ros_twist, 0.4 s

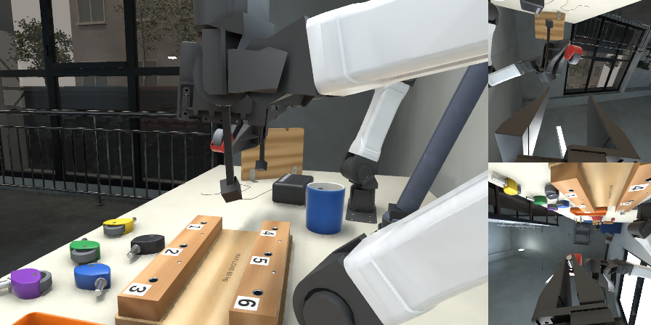R 324 -46 171, 24 93 -28, -96 17 -24, 9. L 277 101 245, 39 -92 -1, 92 39 7, 66. Camera 75 564 265, 33 -93 -18, -94 -34 1

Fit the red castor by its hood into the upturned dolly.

right_twist: {linear: {x: -0.010, y: 0.046, z: 0.050}, angular: {x: 0.09, y: -0.15, z: 0.15}}
right_gripper: {position: 0.000}
left_twist: {linear: {x: -0.040, y: -0.062, z: 0.021}, angular: {x: -0.08, y: -0.07, z: -0.22}}
left_gripper: {position: 0.066}
